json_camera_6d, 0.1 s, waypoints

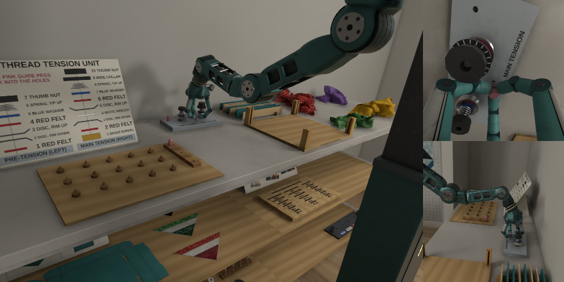R -65 -94 1273, -9 92 37, 37 38 -85, 10, tips 0 -13 136, 12 7 136, -11 6 136. Base. Camera 431, 9 -92 -37
{"arm": {"position": [-0.065, -0.094, 1.273], "rotation": [0.924, -0.066, 0.376, 0.372, 0.377, -0.848], "gripper": 0.010, "thumb": [0.000, -0.013, 0.136], "index": [0.012, 0.007, 0.136], "middle": [-0.011, 0.006, 0.136]}, "base": [0.000, 0.000, 0.000]}

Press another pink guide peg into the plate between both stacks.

{"arm": {"position": [-0.066, -0.086, 1.277], "rotation": [0.924, -0.065, 0.377, 0.372, 0.384, -0.845], "gripper": 0.000, "thumb": [0.000, -0.006, 0.131], "index": [0.001, -0.001, 0.127], "middle": [0.000, -0.001, 0.127]}, "base": [0.000, 0.000, 0.000]}
